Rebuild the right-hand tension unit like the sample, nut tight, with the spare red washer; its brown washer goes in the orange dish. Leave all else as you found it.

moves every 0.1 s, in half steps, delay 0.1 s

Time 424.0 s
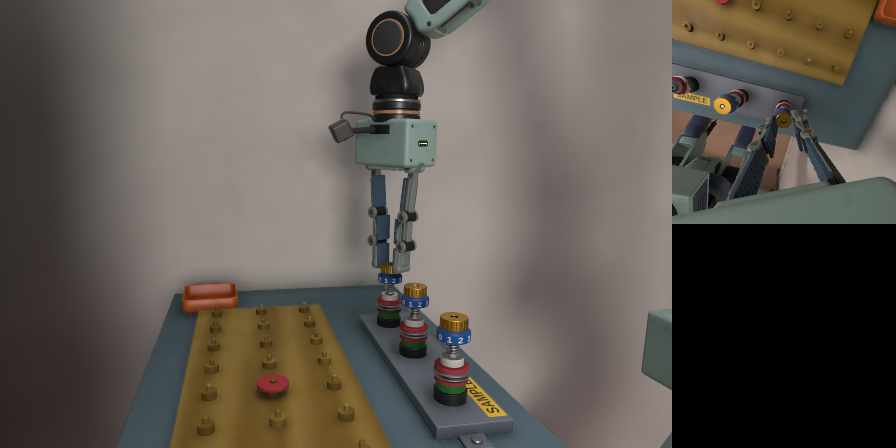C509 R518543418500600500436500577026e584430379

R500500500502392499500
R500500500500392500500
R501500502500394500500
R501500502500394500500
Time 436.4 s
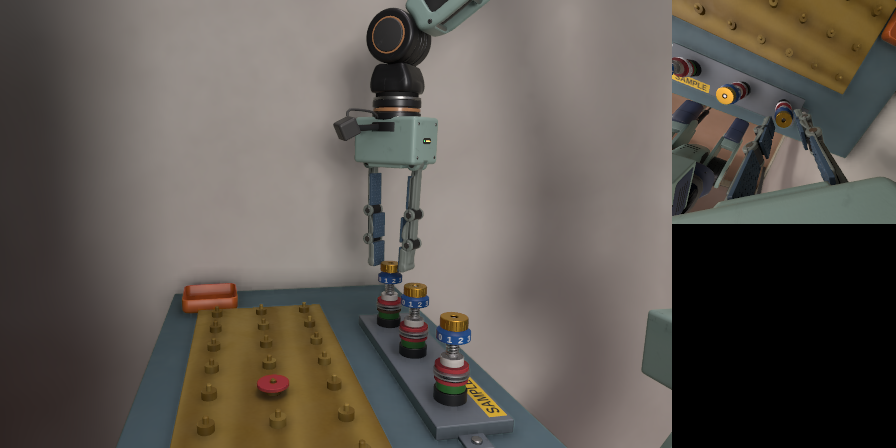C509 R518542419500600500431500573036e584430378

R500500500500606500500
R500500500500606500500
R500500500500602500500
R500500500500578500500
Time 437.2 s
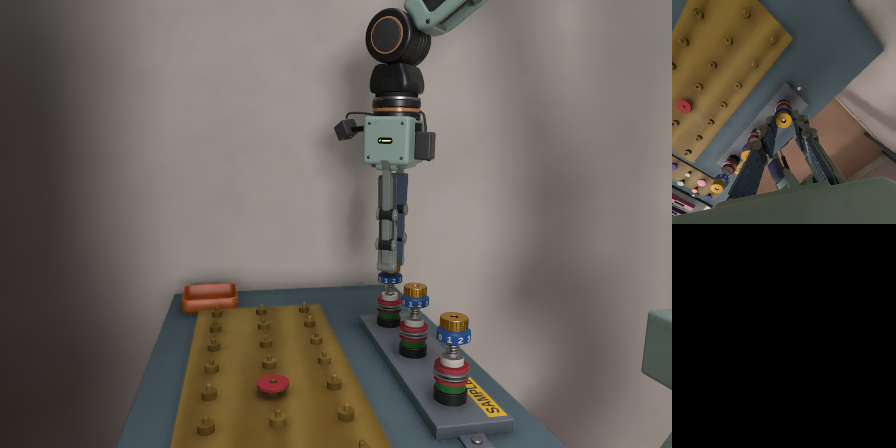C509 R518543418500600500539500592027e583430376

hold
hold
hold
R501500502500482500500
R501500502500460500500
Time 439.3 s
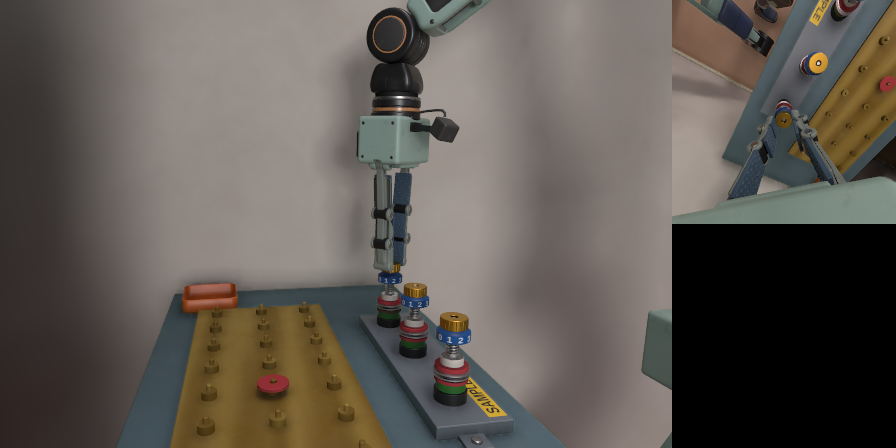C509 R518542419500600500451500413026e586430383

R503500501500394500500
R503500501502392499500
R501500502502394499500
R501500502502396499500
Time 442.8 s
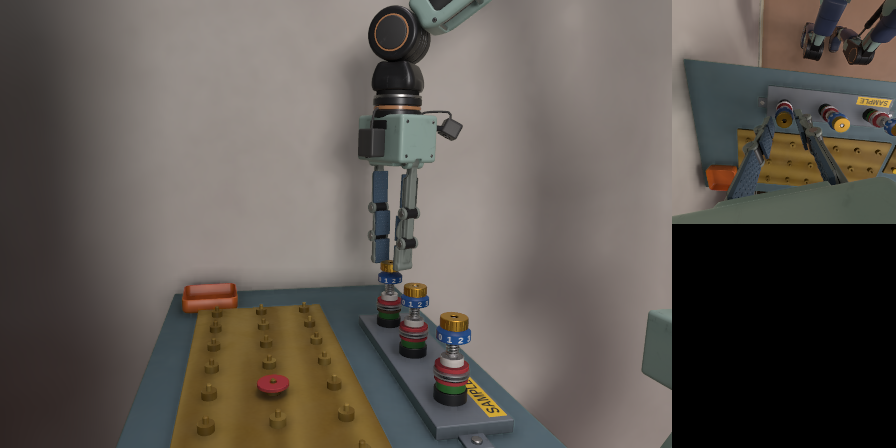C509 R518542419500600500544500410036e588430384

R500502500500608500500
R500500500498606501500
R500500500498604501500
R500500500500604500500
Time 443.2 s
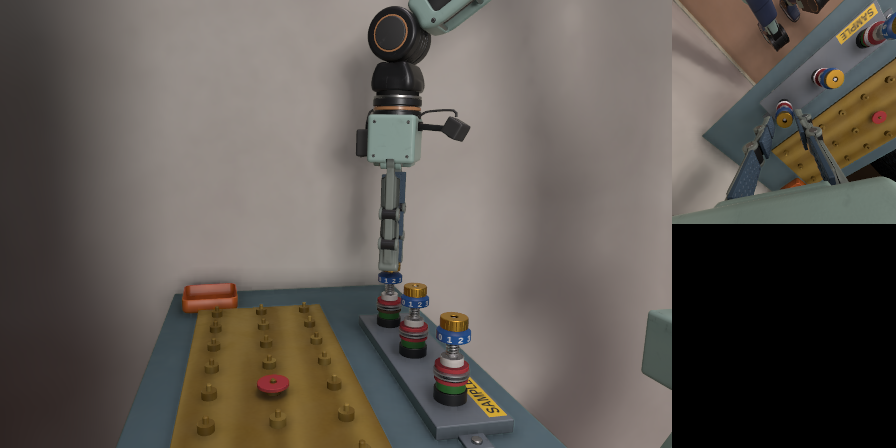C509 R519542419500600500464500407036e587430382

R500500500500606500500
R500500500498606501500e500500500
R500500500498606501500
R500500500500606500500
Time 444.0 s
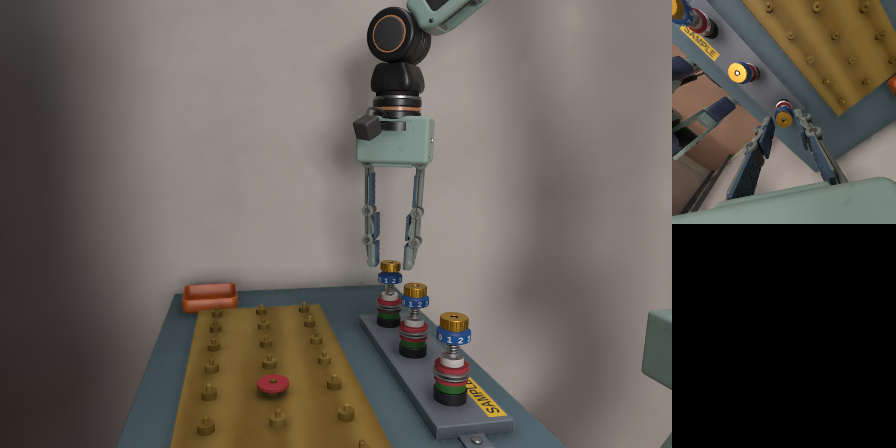C509 R519542419500600500408500539036e585430380

R499500498498606501500
R500500500498606501500
R500500500500604500500
R500500500500608500500
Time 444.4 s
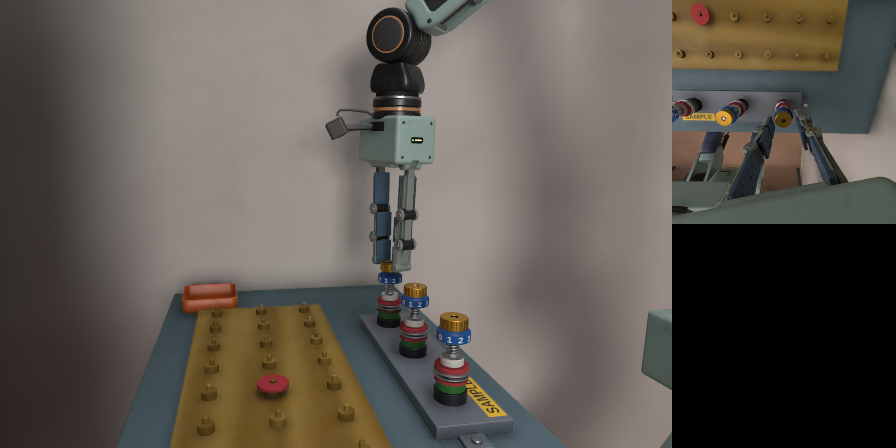C509 R519542419500600499455500589036e584430378

R500500500500602500500
R500500500500578500500
R500500500500550500485
R500500500500530500500
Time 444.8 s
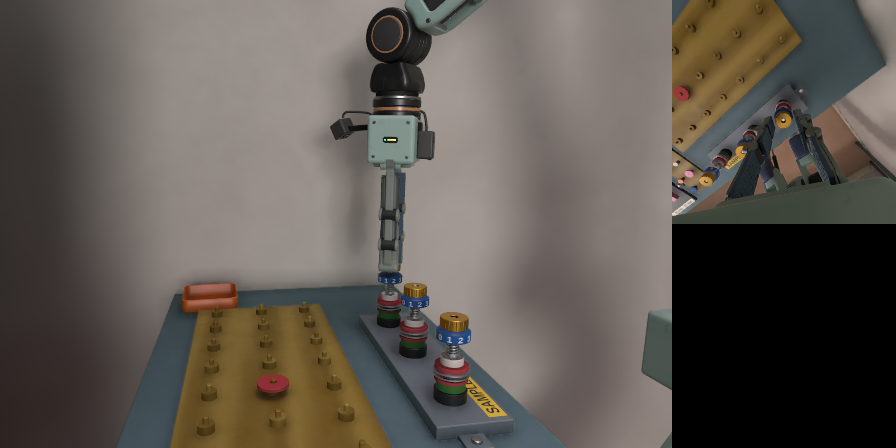C509 R519542419500600500530500595036e583430376

R500500500500514500500
hold
hold
R501500502502482499500
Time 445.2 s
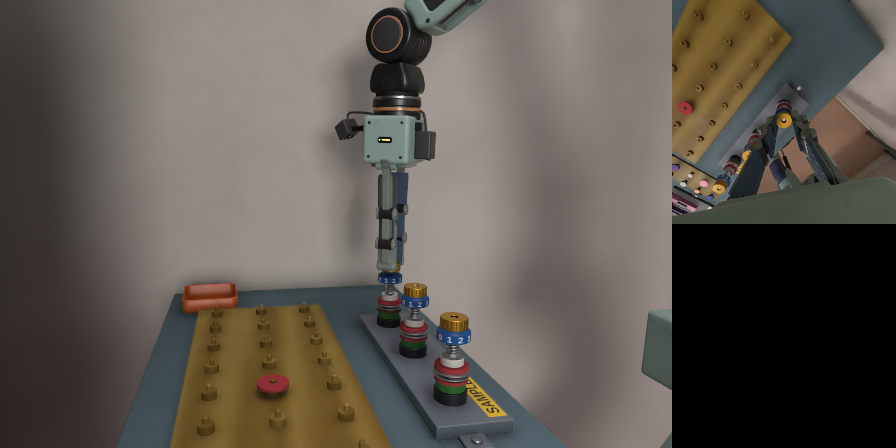C509 R518542418500600500540500592026e582430376

R501500502502460499500
R501500502500430500500e508498512
R501500502500404500500
R501500502502394499500
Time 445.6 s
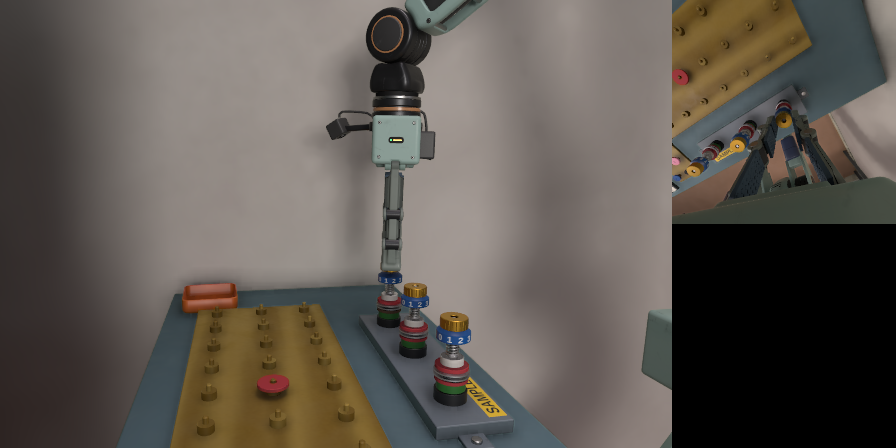C509 R518542418500600500510500599026e583430377

R501500502502390499500
R501500502500392500500
R501500502500392500500
R501500502502390499500
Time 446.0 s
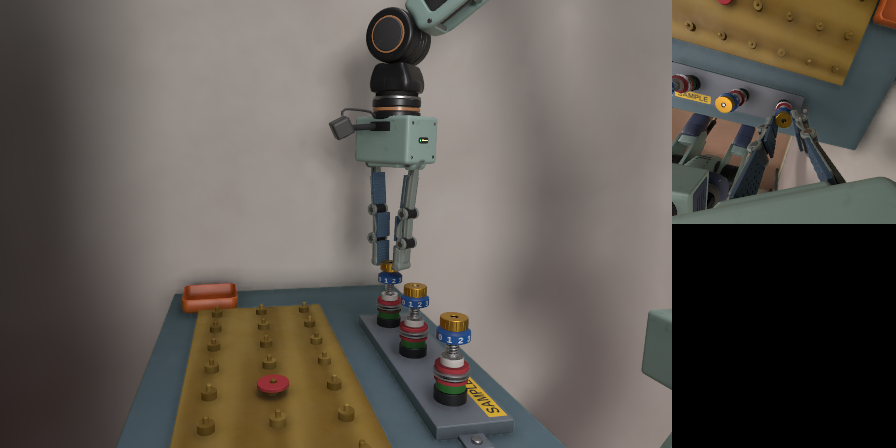C509 R518542419500600500435500576026e584430379

R503500501502390499500
R503500501500392500500
R503500501500392500500
R503500501500390500500
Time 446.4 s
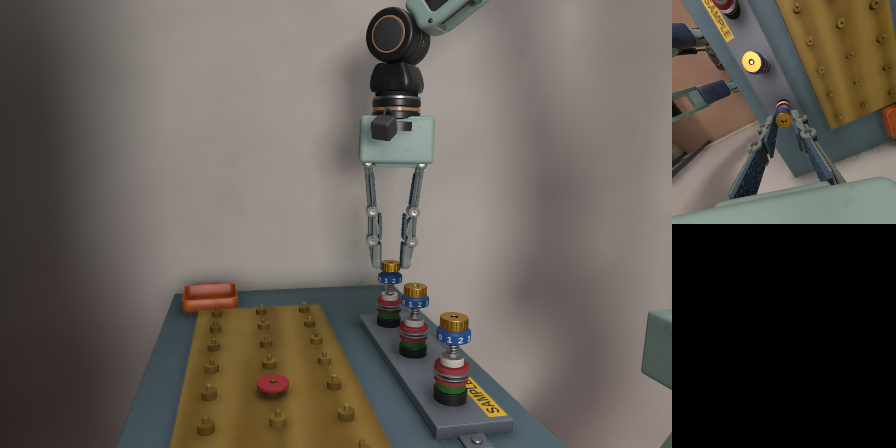C509 R518542419500600500400500492026e585430380

R503500501500392500500
R503500501502392499500
R503500501502390499500
R503500501500392500500
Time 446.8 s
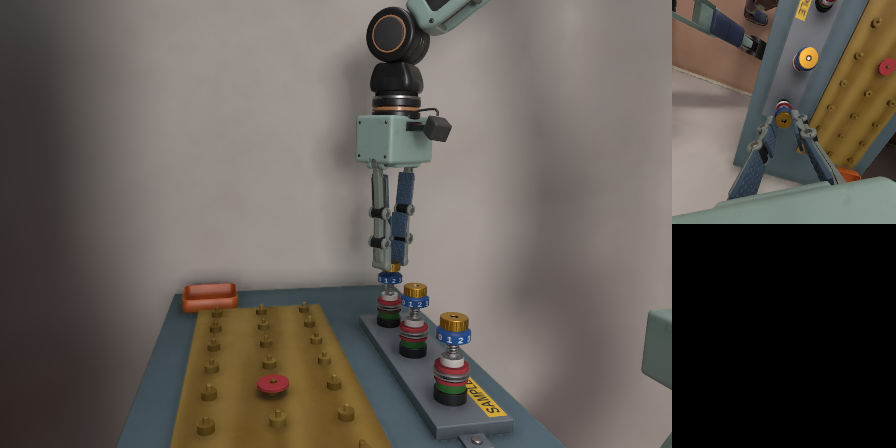C509 R518542419500600500431500428026e586430381

R503500501500392500500
R503500501502390499500e509500514
R503500501502390499500
R503500501502392499500
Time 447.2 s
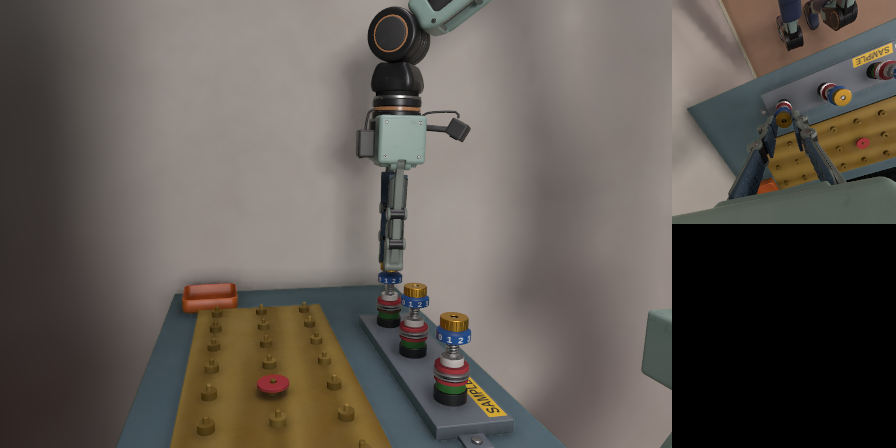C509 R518542418500600500516500401026e587430384

R503498501502390499500
R503498501502394499500
R501498502502390499500
R501498502502390499500
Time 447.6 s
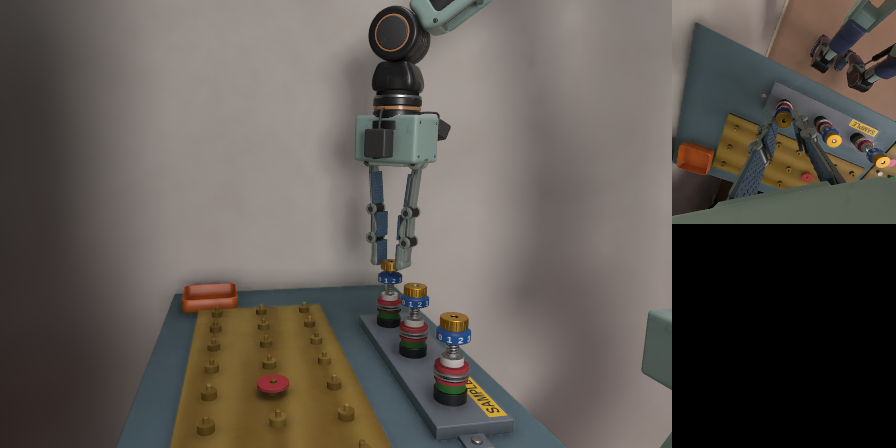C509 R518542419500600500584500445026e588430385

R501498502500396500500
R501498502500418500500
R501498502502448499500
R501498502502476499500
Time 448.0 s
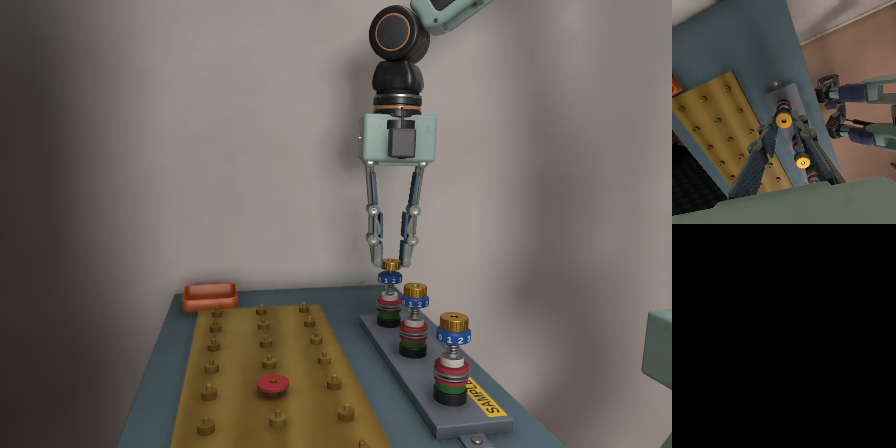C509 R518542419500600500599500510026e589430387

hold
R500500500500500500500
R500500500500500500500
hold
R500498500
R500486500500504500500
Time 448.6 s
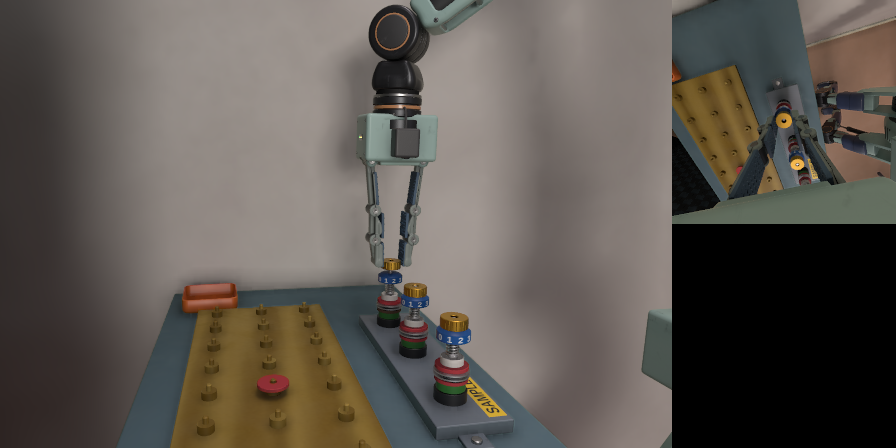C509 R519542419500600500599500517026e589430387

R496472497500506500500
R473474484500508500500
R443484470500512500500
R423502459499512498500
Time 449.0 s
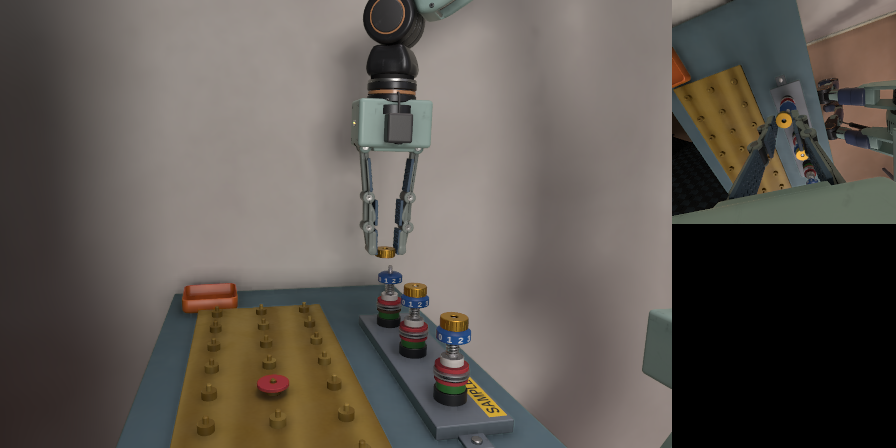C509 R514537416500600500599500512026e589430386

R417518456500512500500
R425542460501512502500
R437564466499512503500
R459576480499512503500
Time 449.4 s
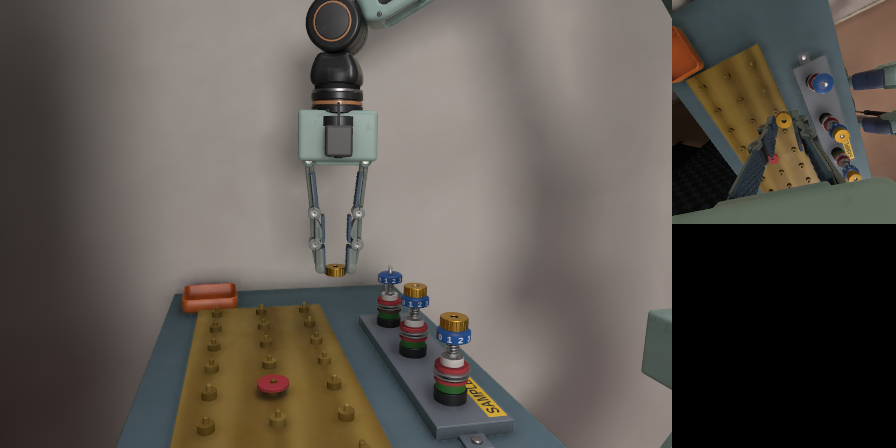C509 R498543407501600500600499503026e577435390

R480576490501512502500
R494558496501510502500e476520516
R499536498500508500500
R503518501
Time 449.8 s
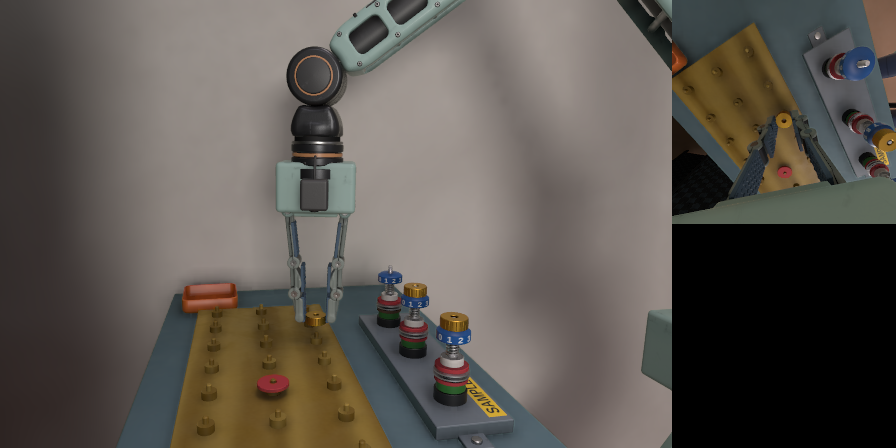C509 R493557405500600500600500494026e567441393

hold
R500498500
hold
hold
hold
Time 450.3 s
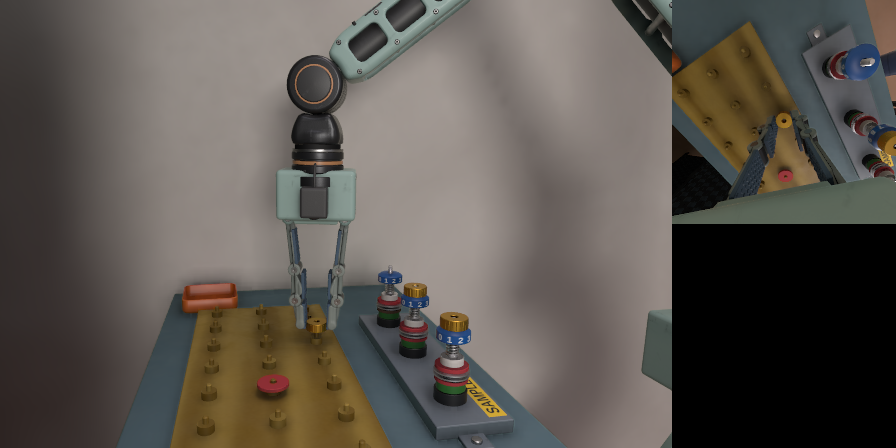C509 R493559405501600500600499493026e566442394

hold
R500502500
R500504500
R501504497
R501504497
R500504500
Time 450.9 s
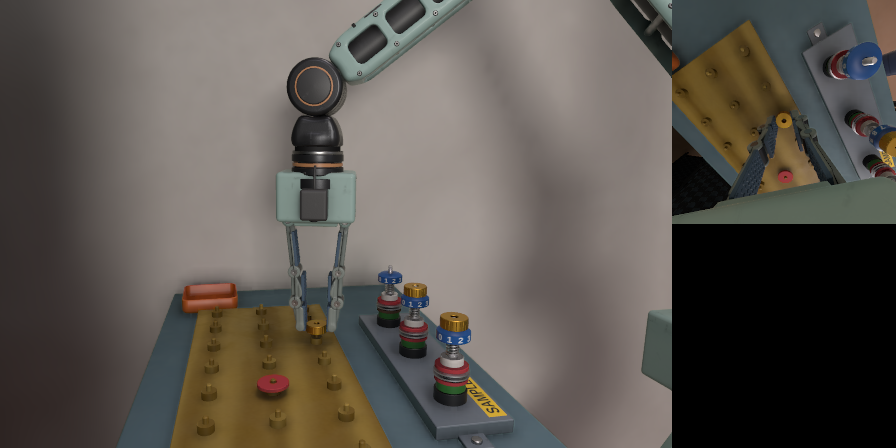C509 R493560405501600500600499493026e566442394

hold
R500502500
R500504500
R500504500
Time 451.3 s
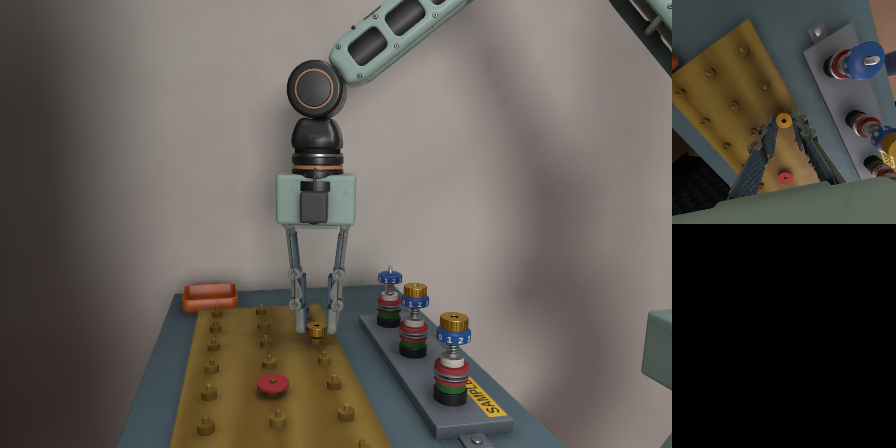C509 R493560405501600500600500493026e566443394

R500504500
R500506500
R500508500
hold
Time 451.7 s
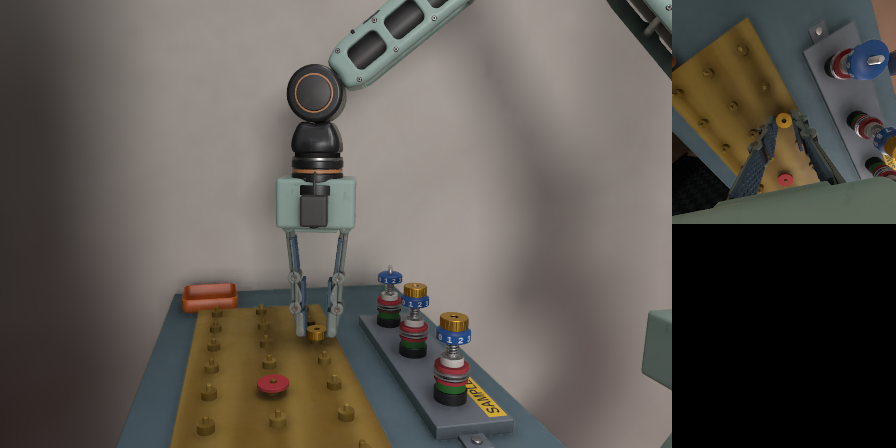C509 R493561405501600500600499493026e565443394

R500500500
hold
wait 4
R500500500500500500512
hold
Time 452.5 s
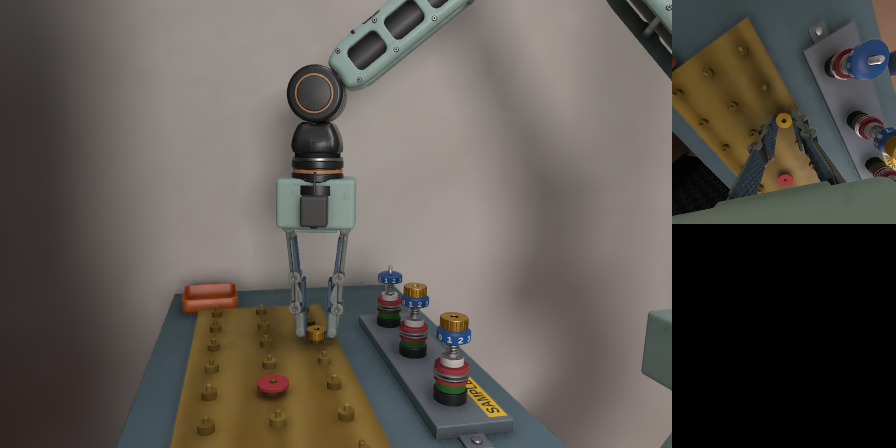C509 R493561405500600500600500493026e565443394

hold
hold
hold
hold
R500482500500500500509
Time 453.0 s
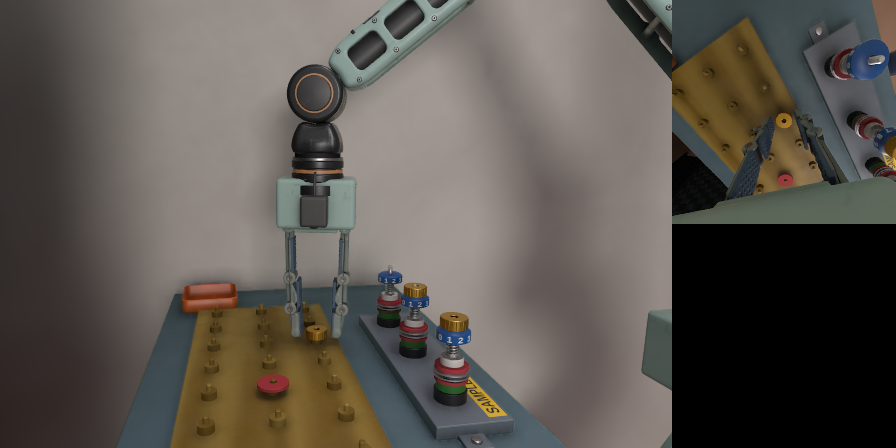C509 R493561405501600500600500493038e565443394

R501462502
R509438505
R518424509
R535424518
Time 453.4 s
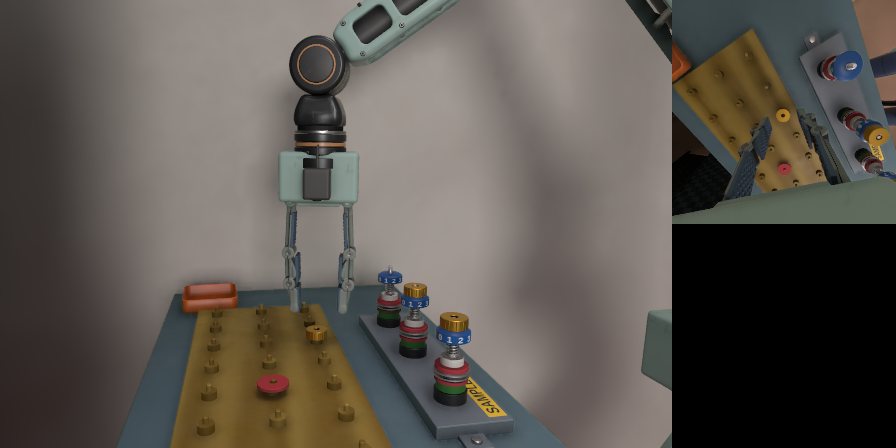C509 R495551406500600500600500493047e569440393

R554436529498500501500
R572454539
R581476543
R575496540
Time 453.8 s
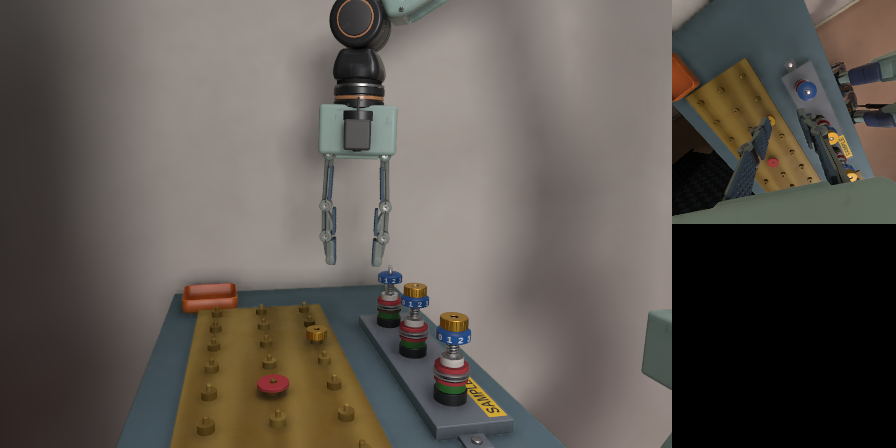C509 R507539413499600500600501493047e582433389

R563512534
R539528521
R512538506
R500536500
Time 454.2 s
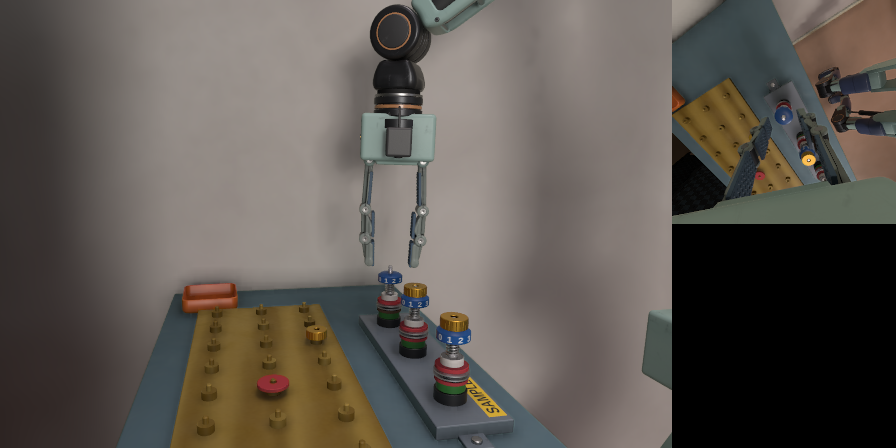C509 R519543419499600499600501493047e589430387

R498528501
R500516500
hold
hold
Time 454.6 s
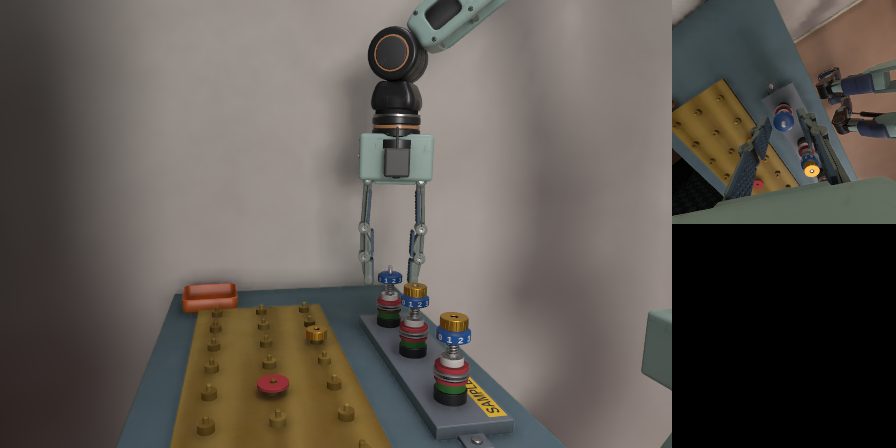C509 R519548419500600499600500493047e587432389

R500498500500500500481
hold
R500500500
hold
hold
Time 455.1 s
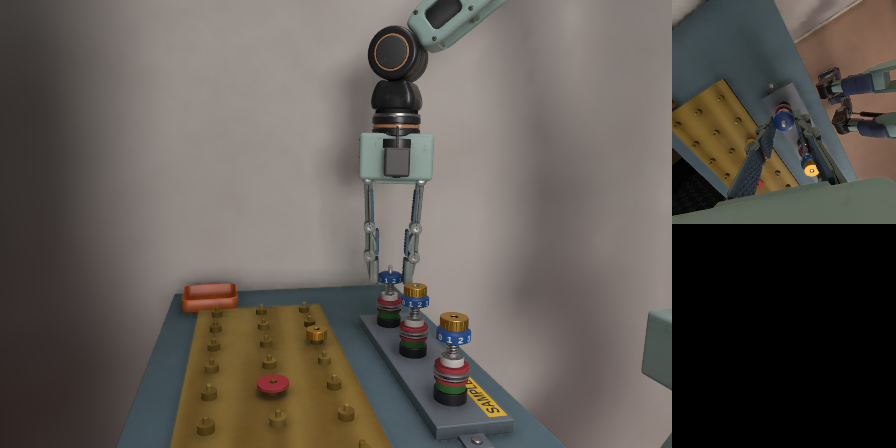C509 R518548419500600500600500493032e587431389

hold
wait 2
R500482500
R500464500
R500462500
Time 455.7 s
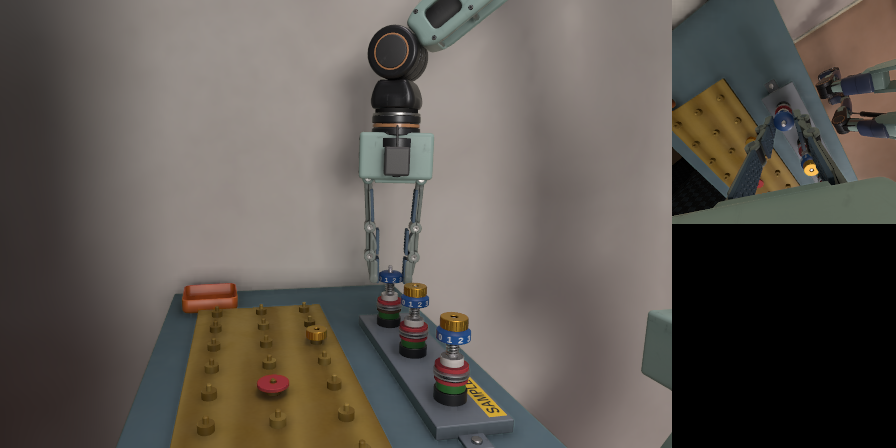C509 R518546419500600499600500493032e587431388

R495476503
R467486518
R437496535
R418506546
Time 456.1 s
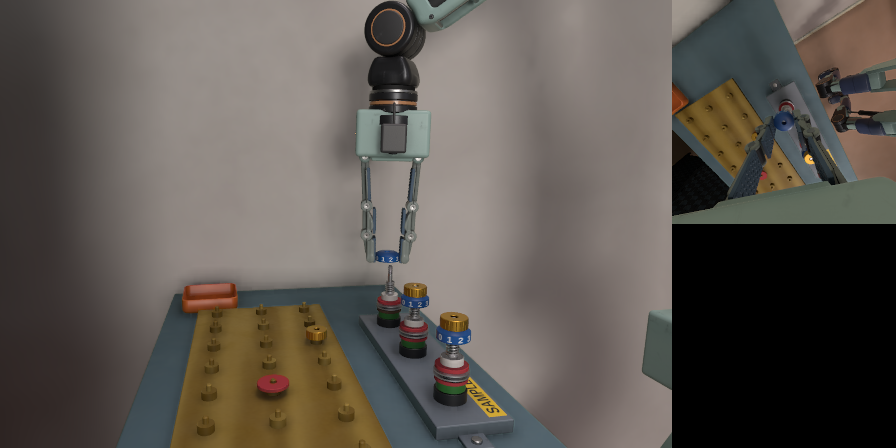C509 R516540420500600500600500493032e587431388

R410516548
R412532547
R419550543
R440568533504500503500
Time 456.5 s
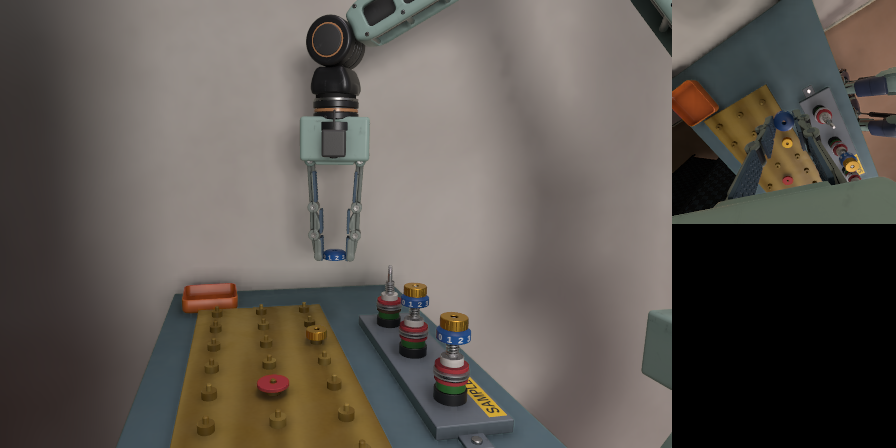C509 R497543430501600499600499493032e572442400

R465576519
R484560508
R496538502
R502518499
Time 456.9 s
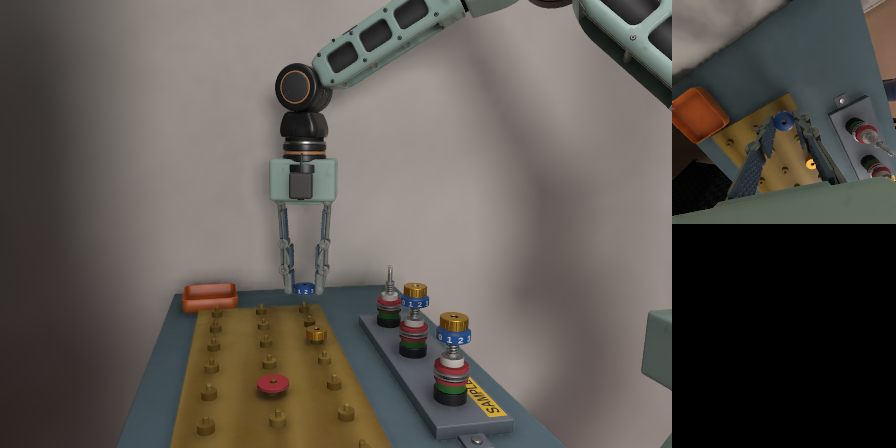C509 R488558435500600500600500493032e562451406

R502506499
hold
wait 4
R498500501
R497504499
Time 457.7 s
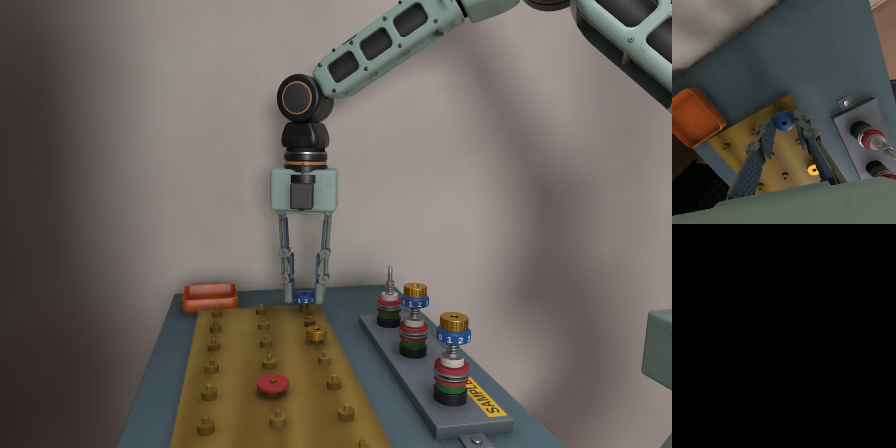C509 R488560435500600500600500493032e561452406

hold
R500504500
R500504500
R500504500
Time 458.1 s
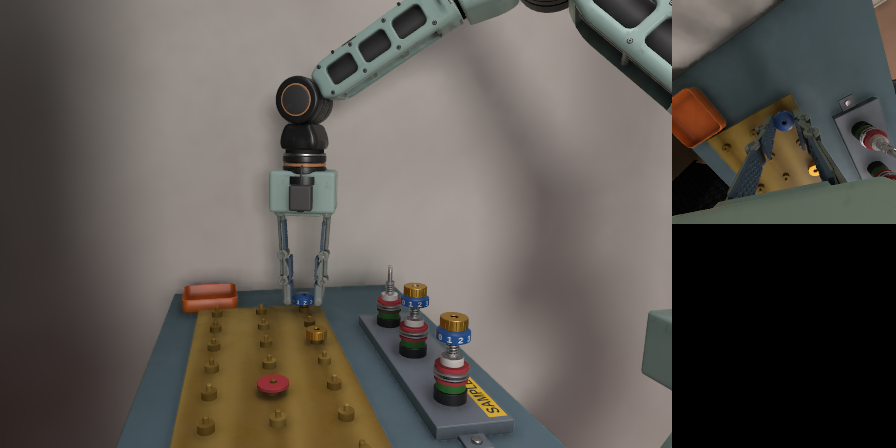C509 R487561435500600500600500493032e561452406

R500504500
R500504500
R500506500
R500506500
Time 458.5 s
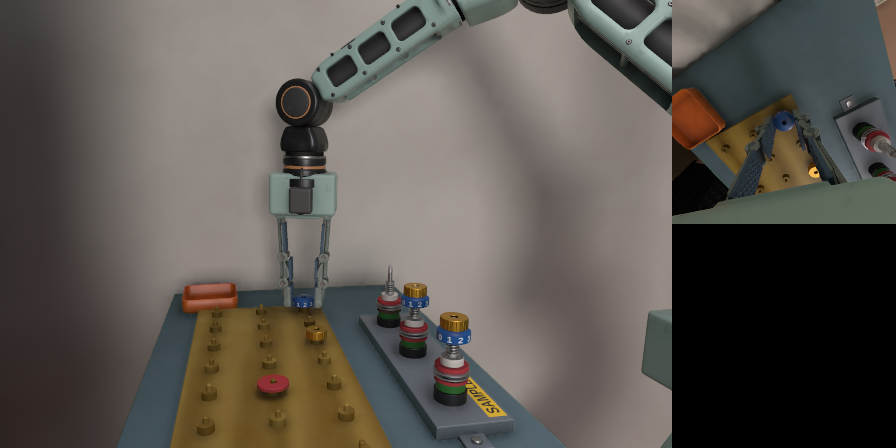C509 R487562435500600500600500493032e561452407

R500506500
R500506500
R500506500
R500500500
hold
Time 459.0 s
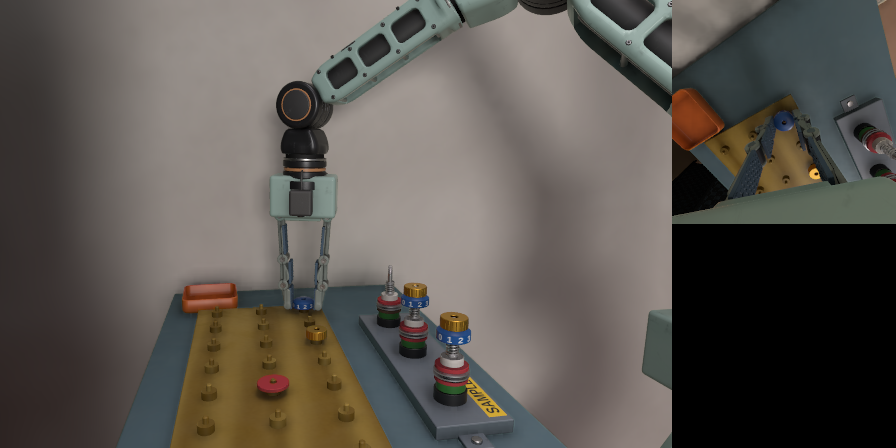C509 R487563435500600500600500493032e560453407

hold
hold
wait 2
R500500500500500500512
hold
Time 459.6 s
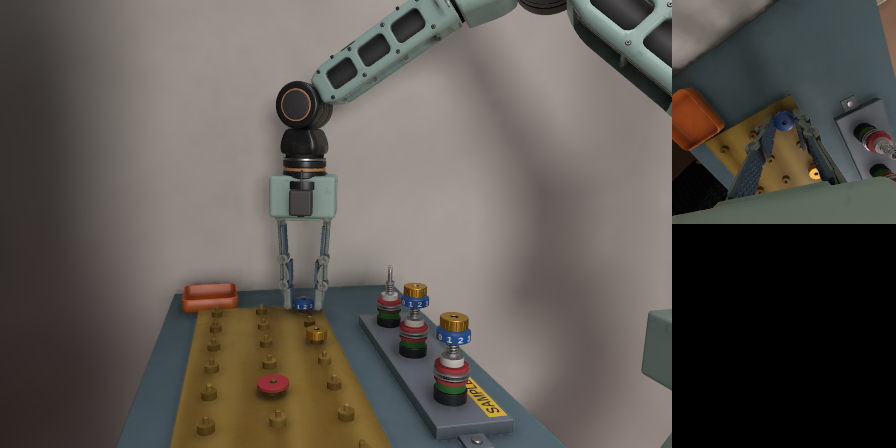C509 R488563435500600500600500493032e560453407

hold
hold
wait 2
R500480500500500500506
R502454499
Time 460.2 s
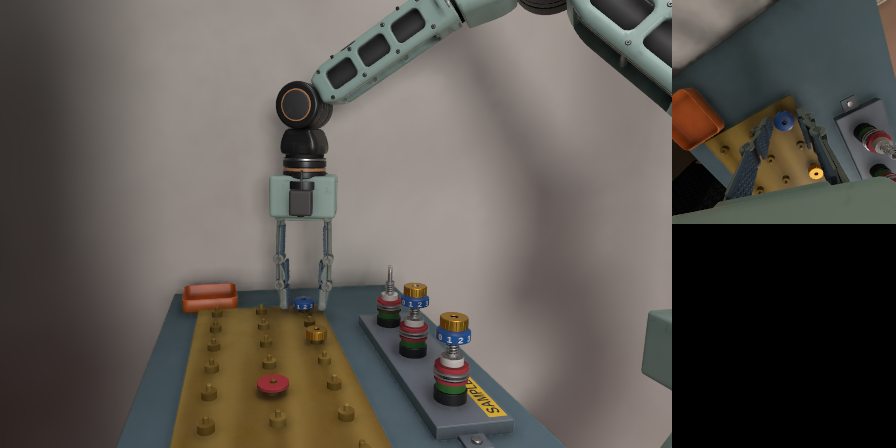C509 R488563435500600500600500493044e560453407

R513428494
R526414485
R549418472
R569436463
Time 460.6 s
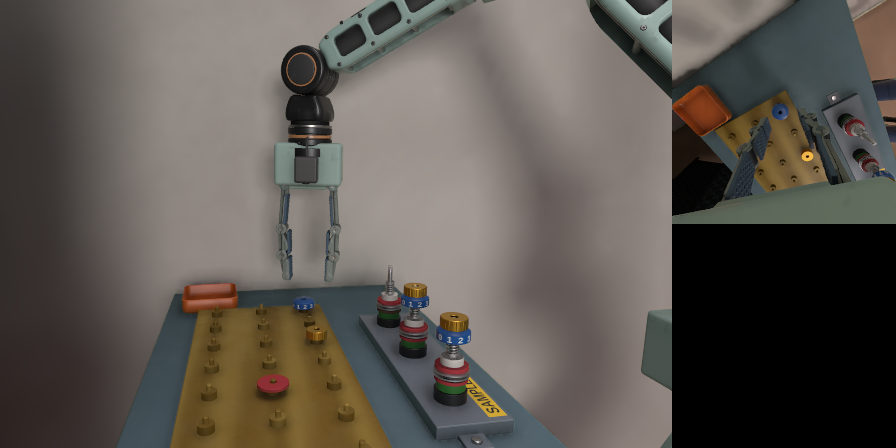C509 R490549434500600500600500493050e566446403

R583460456
R592478451
R590496452
R576512459
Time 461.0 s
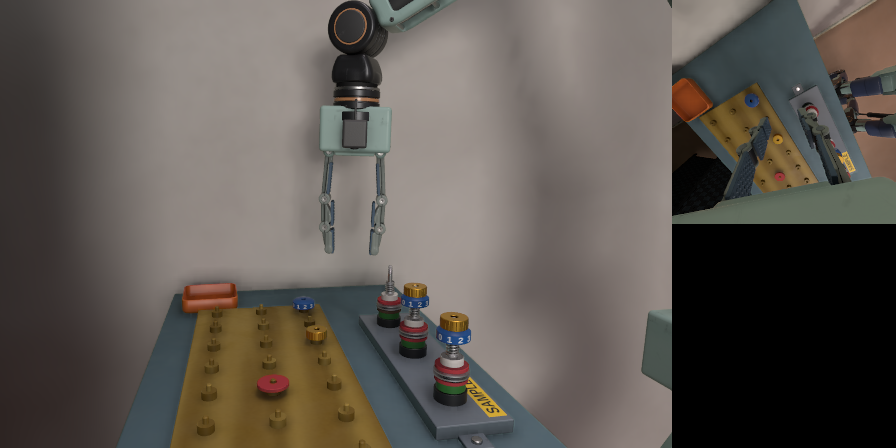C509 R505539426499600501600501493050e582434392

R543530475
R514544493
R500556500
R500562500
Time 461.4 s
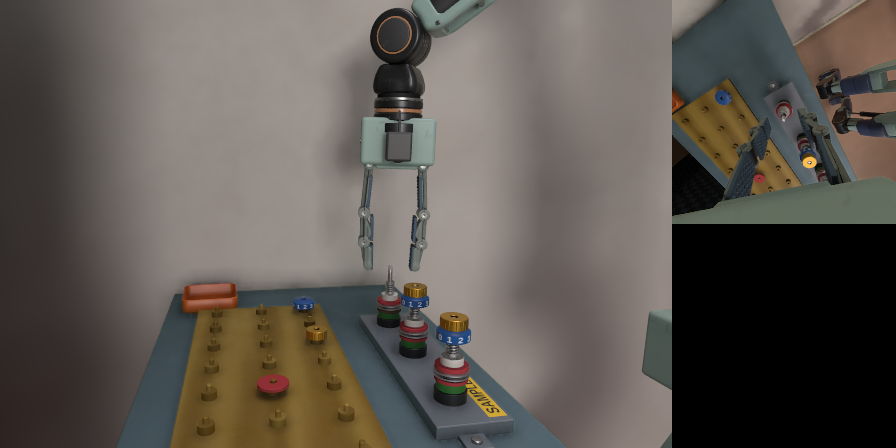C509 R519544418499600501600501493050e588431387

R500552500
R500538500
R500518500
hold
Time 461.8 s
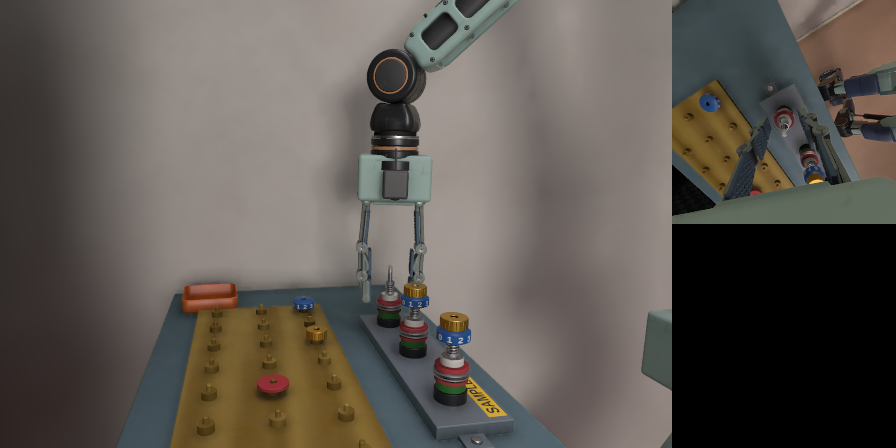C509 R518555419500600500600500493050e583433391

hold
R500500500500500500460
R500500500500500500460
R500500500500500500460
R500500500500500500460
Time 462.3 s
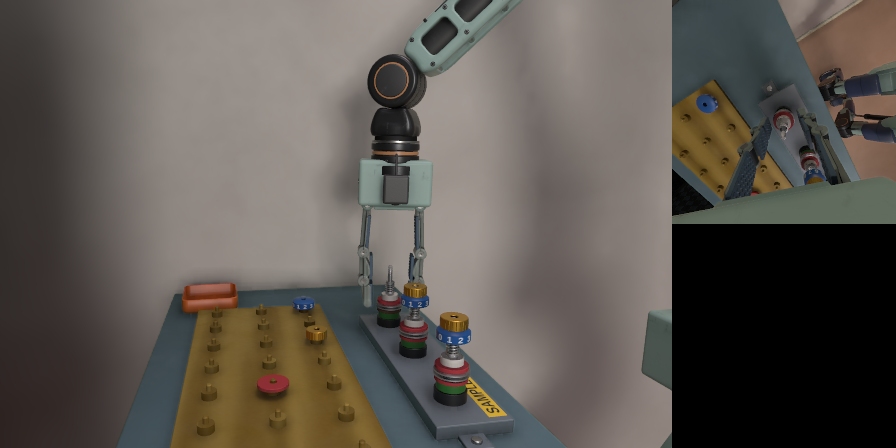C509 R518556418500600500600500493043e583433391

R500500500500500500466
hold
hold
hold
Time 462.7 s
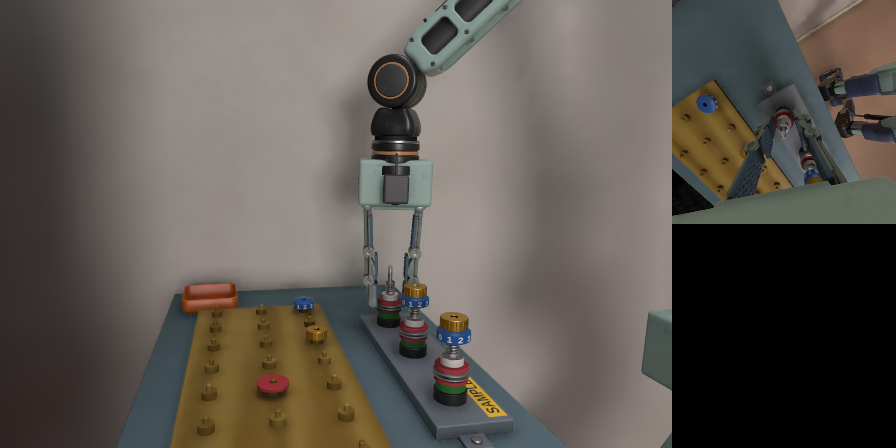C509 R519556418500600500600500493033e583433391

R500484500
R500470500
R500460500
R500458500
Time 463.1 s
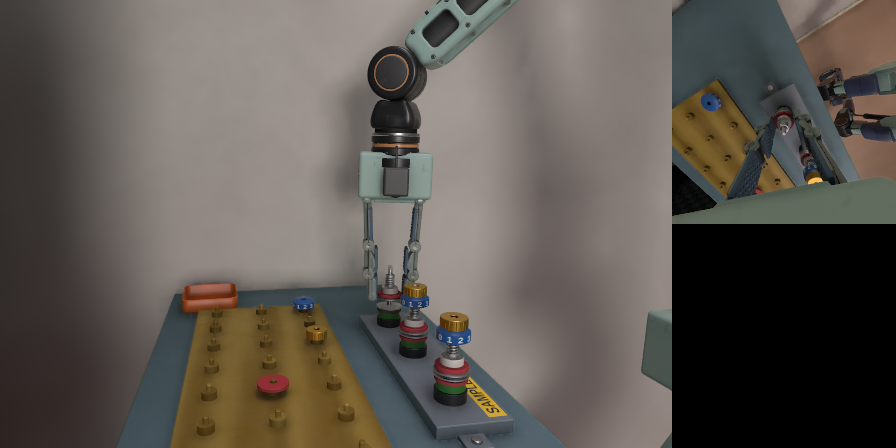C509 R518553418500600500600500493033e585432390

R500464500
R500476500
R500488500
hold
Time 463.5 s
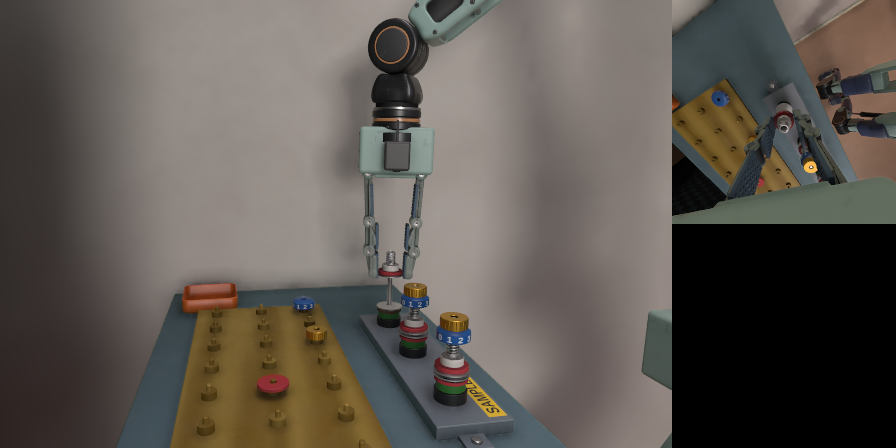C509 R518545418500600500600500493033e588431387

hold
hold
hold
R500488500
R500474500
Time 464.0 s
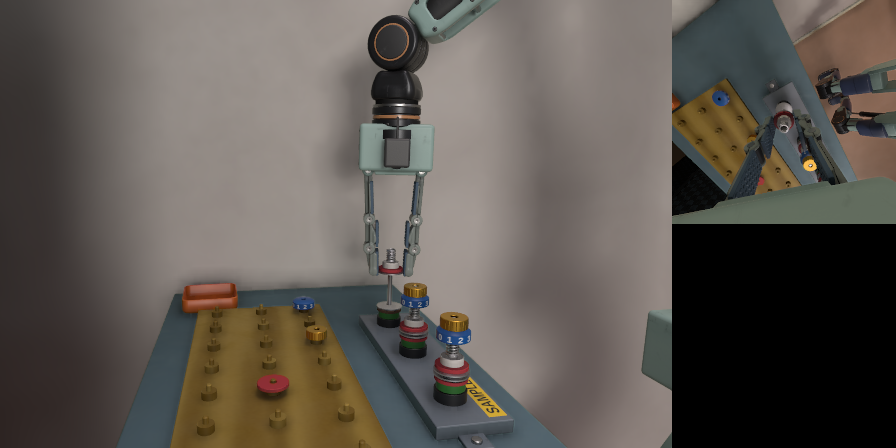C509 R519544418500600500600500493033e588431387

R500472500
R494478501
R468488502
R442496504
